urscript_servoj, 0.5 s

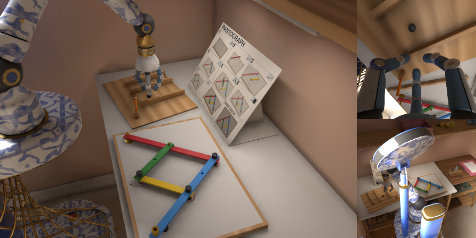R joints -40 39 -26 105 24 41 46, 491 154 80, 0 -1 -100, 71 -71 1, 30, tips 0 -23 147, 20 12 147, -20 11 147. Torso joints 533. Base. Camera 304 -838 705, 23 76 -61, 95 -30 -2
servoj([-0.6924, 0.6850, -0.4486, 1.8333, 0.4129, 0.7237, 0.8049])
rq_move(201)
set_thumb([0.000, -0.023, 0.147])
set_index([0.020, 0.012, 0.147])
set_middle([-0.020, 0.011, 0.147])
set_torso([0.533])
set_base([0.000, 0.000, 0.0000])

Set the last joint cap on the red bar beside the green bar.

servoj([-0.7621, 0.7842, -0.4193, 1.7279, 0.4429, 0.7248, 0.9211])
set_middle([-0.020, 0.012, 0.147])
set_base([0.000, 0.000, 0.0001])
